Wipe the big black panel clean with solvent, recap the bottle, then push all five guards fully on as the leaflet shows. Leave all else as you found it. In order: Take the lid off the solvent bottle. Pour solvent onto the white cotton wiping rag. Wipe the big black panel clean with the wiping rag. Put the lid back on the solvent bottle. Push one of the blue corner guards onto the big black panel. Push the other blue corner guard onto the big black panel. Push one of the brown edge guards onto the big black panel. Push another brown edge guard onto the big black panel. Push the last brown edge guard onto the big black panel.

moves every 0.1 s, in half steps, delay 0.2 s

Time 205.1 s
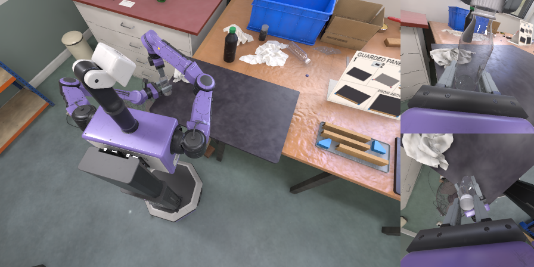C563 R436701450500600501533501406031e498668397 L442727454580514559560500420050e323683412

R501498499497550500500
R500500497499542499500
R500500497499536499500e491510502
R500500497499534499500
R500498497497536500500
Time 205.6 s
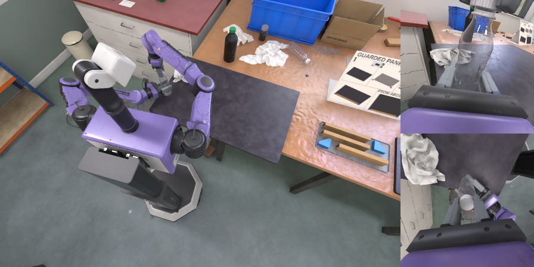C563 R437701450500600501490501401031e497671397 L442727454580514559560500420050e323683412

R501498499497536500500
R500500497497536500500
R500500497497534500500
R500500497499534499500
R500500497497534500500
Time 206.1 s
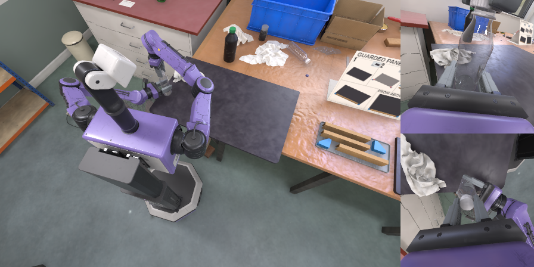C563 R437701450500600501464501407031e496673397 L442727454580514559560500420050e323684412

R500498497497536500500
R500498497497536500500
R500498497497536500500
R500500497497534500500
R500500497497534500500
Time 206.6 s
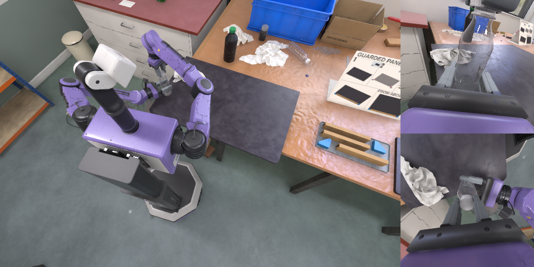C563 R437701450500600501441501419031e496675397 L442727454580514559560500420050e323684412

R500500497497534500500
R500498497497536500500e496496501
R500498497497536500500
R500498497497536500500
R500500497497532500500
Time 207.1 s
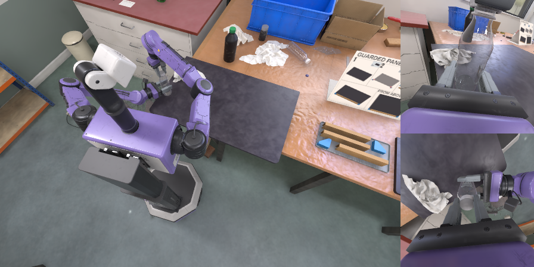C563 R437701450500600501422500437031e495676397 L442727454580514559560500420050e323683412

R500500497497524500500
hold
hold
hold
R500498497497508500500
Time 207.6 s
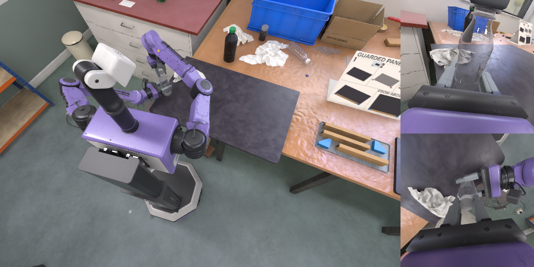C563 R437701450500600501414500449031e495676397 L442727454580514558559500419050e323683412

R500498497497514500500
R500498497497520500500
R500498497497522500500
R500498497497522500500
R500500497497522500500
